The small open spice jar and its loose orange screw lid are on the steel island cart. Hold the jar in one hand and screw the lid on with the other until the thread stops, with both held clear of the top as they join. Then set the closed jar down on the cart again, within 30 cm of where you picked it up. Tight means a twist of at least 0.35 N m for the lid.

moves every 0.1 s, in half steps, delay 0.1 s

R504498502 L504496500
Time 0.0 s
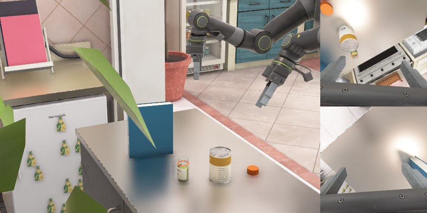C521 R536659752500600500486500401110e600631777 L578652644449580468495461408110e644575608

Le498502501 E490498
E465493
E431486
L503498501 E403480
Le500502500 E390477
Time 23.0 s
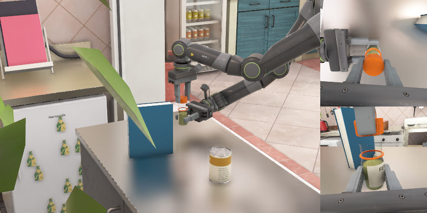C521 R518703745425509434434500575038e623663793 L521685748501600501422502438038e587641718

hold
hold
hold
L506500501
L505504502
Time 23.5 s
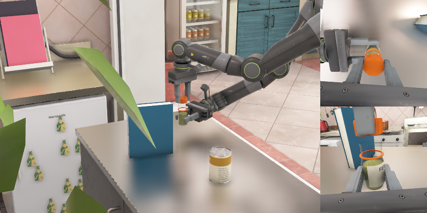C521 R518703745425509434434500575038e623663793 L521685747501600501422502438038e587642718

L504506502
L504508500
L504508500
L504510500
L504508500
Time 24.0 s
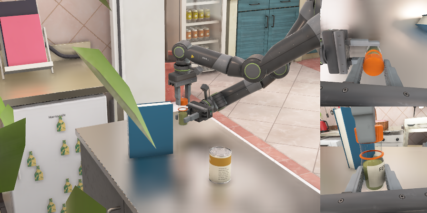C521 R518703745425509434434500575038e623663793 L521687748501600501422502438038e588642718

L504508500
L504508500
L504508500
L503508499
L503506499
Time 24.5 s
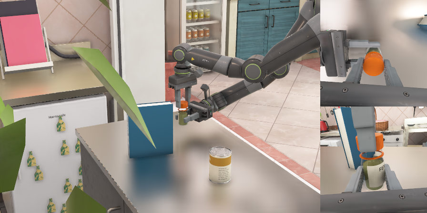C521 R518703745425509434434500575038e623663793 L521690748502600501422502438038e588643718

hold
hold
hold
L504500500499514502500
L504502500499540502500
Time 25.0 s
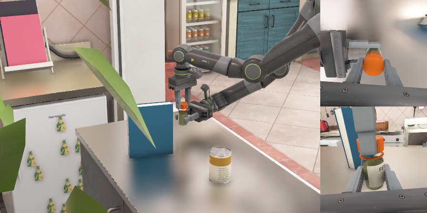C521 R518703745425509434434500575038e623663793 L521691748502600501421502439038e588643718

L503502499499564502500
L503502499502582501500
L503502499502590501500
L504502500501592503500
L504500500501594503500
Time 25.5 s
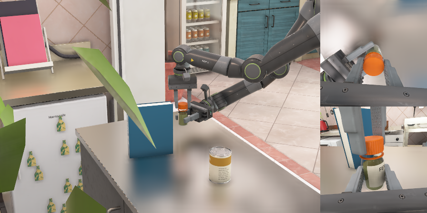C521 R518703745425509434434500575038e623663793 L521691748502600501400502503038e588642718

R504494500500500500500 L504502500501594503500
L504504500501592503500
L504504500502592501500
L504502500500594500500
L504502500501594503500
